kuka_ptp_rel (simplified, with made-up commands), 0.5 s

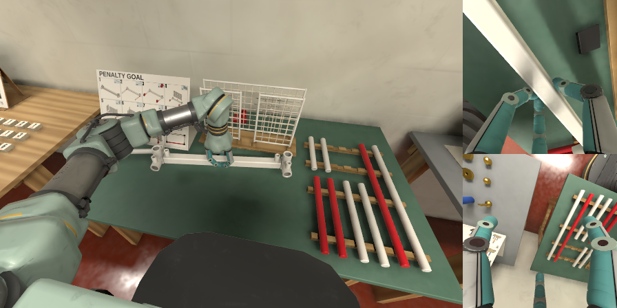R joints 120 51 -120 24 -126 132 23, 487 -644 354, 0 0 -100, 21 98 0, 142, tips 0 -82 147, 71 41 147, -71 41 147. L joints 72 29 -75 90 -145 118 22, 536 144 89, -1 0 -100, 100 6 -1, 19, tips 0 31 147, -1 -8 145, -11 -8 142. Torso joints 307. Base. Head 12 47. Camera 106 14 612, 67 14 -73, 20 -98 0

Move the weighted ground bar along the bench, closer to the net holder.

R: PTP_REL {A1 0.28, A2 0.33, A3 0.08, A4 0.97, A5 -0.10, A6 -0.08, A7 0.68}
L: PTP_REL {A1 -1.50, A2 -5.80, A3 -3.89, A4 -5.18, A5 0.97, A6 -6.13, A7 2.35}
L: GRIP(4.0)
L: SET_index({index_x 2.1, index_y 2.0, index_z 0.6})
